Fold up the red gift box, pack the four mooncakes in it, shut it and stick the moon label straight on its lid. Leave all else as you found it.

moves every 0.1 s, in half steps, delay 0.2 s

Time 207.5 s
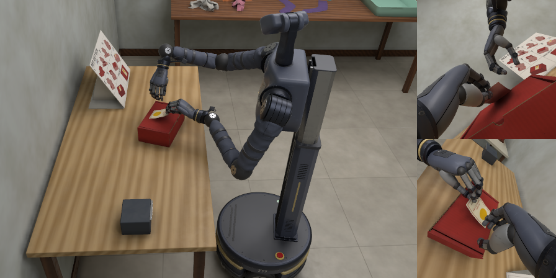C539 R453784688500600500474500403030t515524625i521569626m504569625r488570622l472572609e529757730 L465790664417552523547585477000t516456624i520445625m504446625r488448620l472448609e548799574

R489524452 L504516500500500496500
R483534435 L502504499
R482538429
R485536441
R491534463
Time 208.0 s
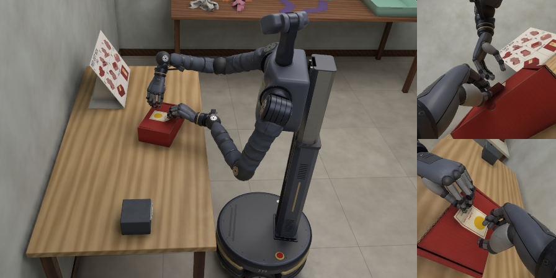C539 R450790676500600500474500403030t515524625i521569626m504569625r488570622l472572609e526759725 L466796664420556522551582476000t516456624i520445625m504446625r488448620l472448609e550800573

R496536482
R497536492
R500532500 Li500509497
Ri500501500
hold
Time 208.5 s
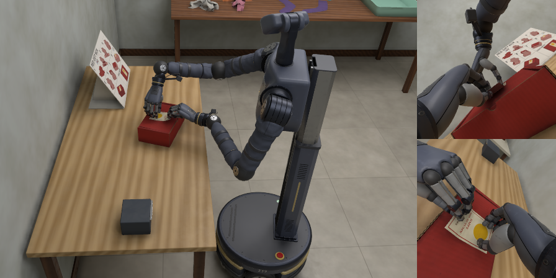C539 R448797668499600500474500403031t515523625i521568626m504569625r488570622l472572609e524762718 L467795663420556522551583476000t516457624i520445625m504446625r488448620l472448609e550800573

hold
Rt499503500 Lt500495498i500505498m500502499
Ri500502500 Lt500499500i500501500m500501500
Lt500501500i500498500m500499500r500498500l500498500
Rt499504500 Lt500502500i500497500m500497500r500497500l500497500
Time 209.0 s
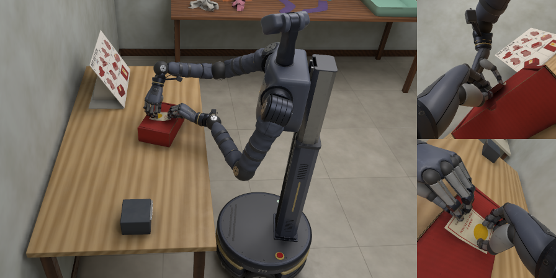C539 R448798668499600501474500403031t515523624i521568625m504569625r488570622l472572609e524762718 L467796663420556522551583476000t516458624i521445625m504447624r488448620l472448609e550800573

Rm500501501 Lt500504500i500496500m500496500r500496500l500496500
Lt500509500i500493500m500492500r500493500l500490500
Ri501502501 Lt499513500i500494500m500493501r500491501
Rt499505500 Lt499512499m500495501l500492500
Lt498510499m500497501r500496501l500495500
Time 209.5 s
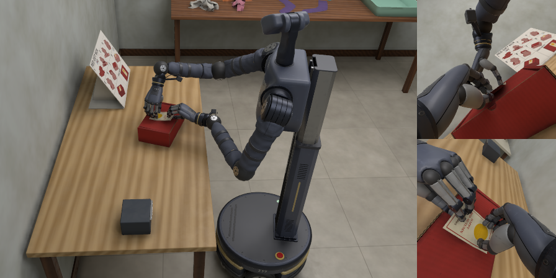C539 R448798668499600501474500403032t515523625i521569625m504569625r488570622l472572609e524762718 L467796663420556522551583476010t516464624i521439625m504440624r488441620l473440609e550800573

R501530502 Lt498509500
Rt498505499i500501500 Ll500499500
Lt497508501
hold
hold
Rt498506499 L503506498t498507502
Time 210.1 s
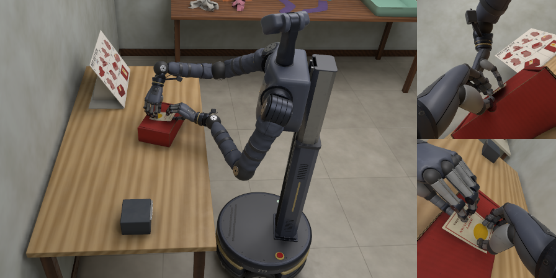C539 R448797668499600500474500403032t516523624i521570625m504569625r488570622l472572609e524762718 L467795664420555522550583476020t516471623i521436625m504436626r488436622l473433609e550800573

L513504494t498507502
L523504491
Rt498507499 L524504492
L524502485
L526494470t500504501
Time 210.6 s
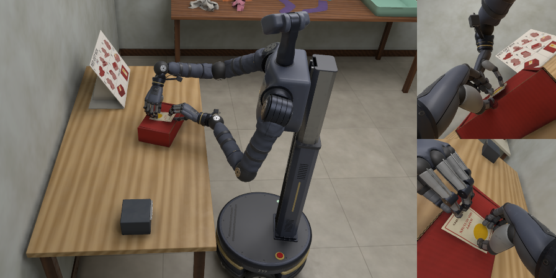C539 R448798668499600500474500403032t515523624i521569625m504569625r488570622l472572609e524763718 L471795662420555522551583476022t514473624i521436625m504436626r488436622l473433609e552800572

L529484449t500502501
Rt497507499 L533474432t501496500e522500432
L528476438t501494499
L511490468
Rt497508499 L499500494
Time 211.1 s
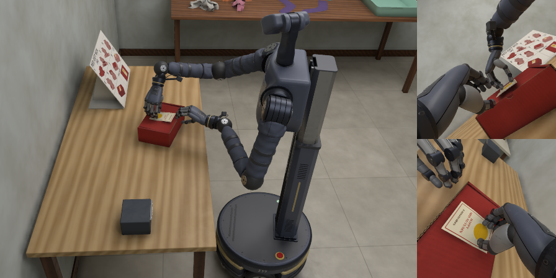C539 R448798668499600500474500403032t515523624i521570625m504570625r488570622l472572609e524763718 L480790650420556522551583476024t514475625i521436625m504436626r488436622l473433609e558801561

hold
hold
hold
Rt497508499i500499500
L491504501
L488506500
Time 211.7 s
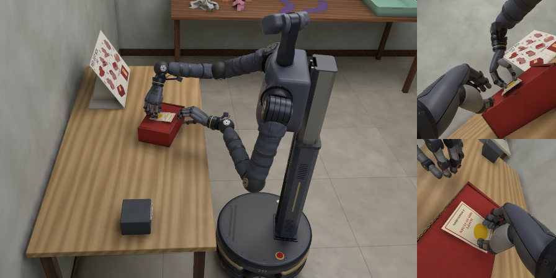C539 R448797668499600500474500404031t515524624i521570625m504570625r488570622l472572609e524763718 L481789648420556522551583476020t515471624i521436625m504436626r488436622l473433609e559801557

hold
hold
hold
R500508500t497509499 L480492460t500506500i500493500m500493500r500493500l500493500
R506490499499498498500 L466480422t500515500i500484500m500485500r500488500l500487500
R530488491499498498500t499504499e516502523 L460474405t500522500i500478500m501479500r500482500l499479500
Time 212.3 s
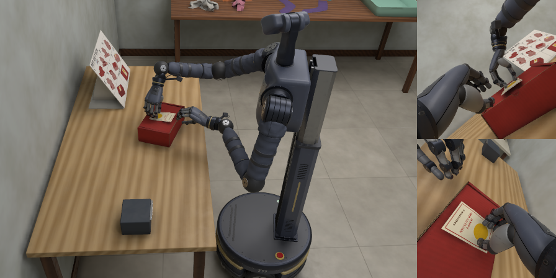C539 R448797668499600500474500404031t515524625i521570625m504570625r488570622l472572609e524763718 L480789648420556522551583476020t515471624i521436625m504436626r488436622l473433609e559801557

R553496486t502495500 L463472406t500518500i500482500m501482500r500485500l500484500
R543518490t503493501 L466470408r500487500
R515530498t502494501m500499499 L469474416l501497499
R498524501 L476486446l500498499
R501520502t501497500i500501500
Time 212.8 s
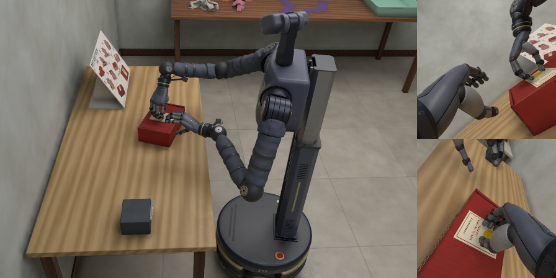C539 R456798666500600500475500403027t514528624i521569625m504570626r488570622l472572609e528765722 L471783625420556522551583476068t515494625i521412626m504412626r487414622l472410609e555793536

R504504502t501497500
R513486502t501497501
R536486494m500501501
R556496484t500500501
R544518487t500501500
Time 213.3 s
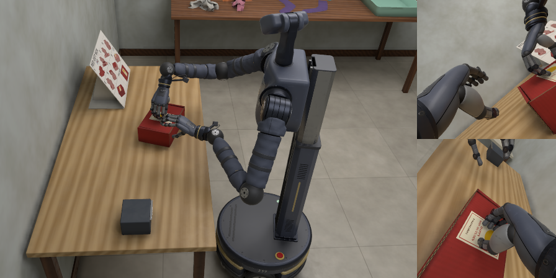C539 R457797666500600500475500403031t515524624i521569625m504569625r488570622l472572609e529765723 L468781618420556522551582476070t515496624i521411626m504411626r487410622l473412609e554790530

R515530498
R498526501
hold
hold
Rt499502500
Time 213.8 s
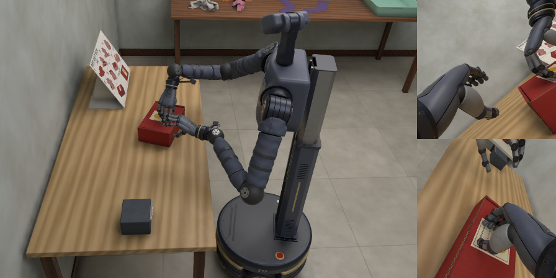C539 R465798664499600500475500403032t515523624i521569625m504570625r488570622l472572609e534768726 L468781618420556522551583476070t515496624i521411626m504411626r487410622l473412609e554789530

hold
hold
Rt499503500 L497502499
hold
hold
hold
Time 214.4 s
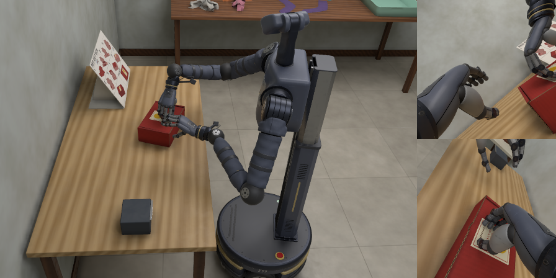C539 R465798664499600500475500403032t515523624i521569625m504569625r488570622l472572609e534768726 L468781618420556522551583476070t515496624i521411626m504411626r487410622l473412609e554790530

R499486503t499493500i500510500m499510500r500509500l500509500 L497502502
R500454507t498482500i500521500m499520500r500514500l500517500
R506436529t500480500m500520500r500515500l500517499
R522444555t501488500i500509500m501510500r500512500
R530456575l501503499
R530466587
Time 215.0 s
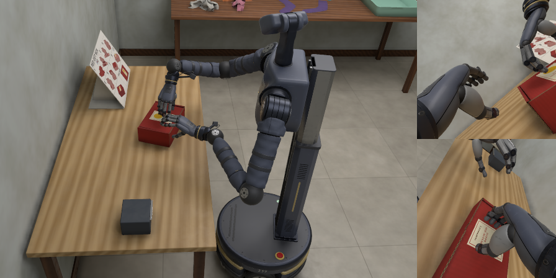C539 R466790666500600500475500403064t514508625i521588626m503587625r488583622l472589609e533765728 L468781618420556522551582476070t515496624i521411626m504411626r487410622l473412609e554790530

R531470591
R534470592
R535468591
R535468591
R533468590
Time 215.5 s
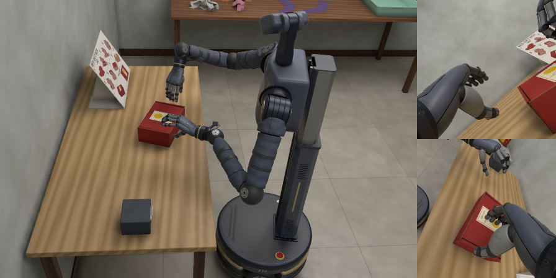C539 R473781687500600500475500403071t515504625i521589626m504590626r487590622l473592608e544760743 L468781618420556522551582476070t515496624i521411626m504411626r487410622l473412609e554790530

R529472585 L500500500
R518484552
R506494517
R500500500
hold
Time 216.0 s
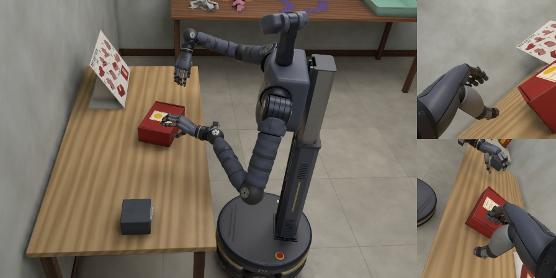C539 R482773711500600500475500403071t515504625i521589626m504590626r487590622l473592608e555753752 L468781618420556522551582476070t515496624i521411626m504411626r487410622l473412609e554790530

hold
hold
hold
hold
hold
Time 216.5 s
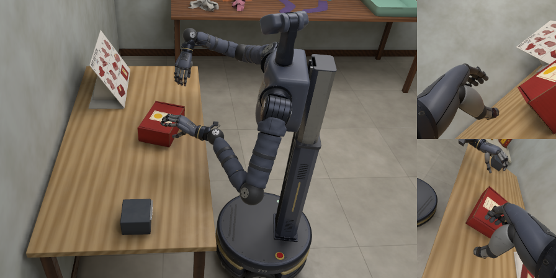C539 R482773711500600500475500403071t515504625i521589626m504590626r487590622l473592608e555753752 L468781618420556522551582476070t515496624i521411626m504411626r487410622l473412609e554790530

hold
hold
hold
hold
hold
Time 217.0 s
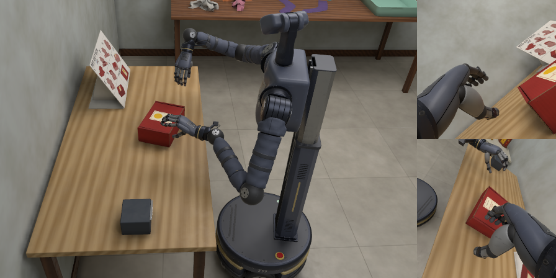C539 R482773711500600500475500403071t515504625i521589626m504590626r487590622l473592608e555753752 L468781618420556522551582476070t515496624i521411626m504411626r487410622l473412609e554790530

hold
hold
hold
hold
hold
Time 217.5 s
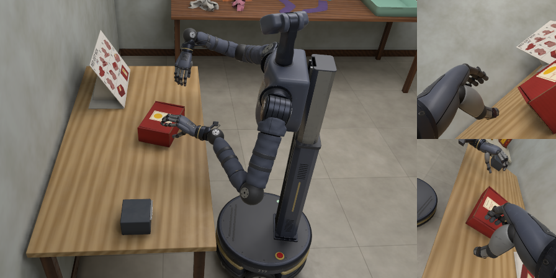C539 R482773711500600500475500403071t515504625i521589626m504590626r487590622l473592608e555753752 L468781618420556522551582476070t515496624i521411626m504411626r487410622l473412609e554790530

done
